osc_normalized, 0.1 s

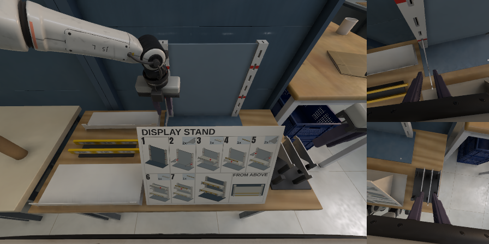R 369 -417 221, 17 0 -99, 1 -100 0, 24. L 541 72 173, 19 -2 -98, -6 -100 1, 32. Base. Head 0 51. Camera 146 0 592, 63 0 -78, 0 -100 0

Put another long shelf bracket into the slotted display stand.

[-0.023, -0.016, -0.120, 0.000, 0.000, 0.000, 0.62, -0.032, 0.059, 0.058, -0.010, -0.002, -0.114, 0.51, 0.000, 0.000, 0.000, 0.000, 0.000]
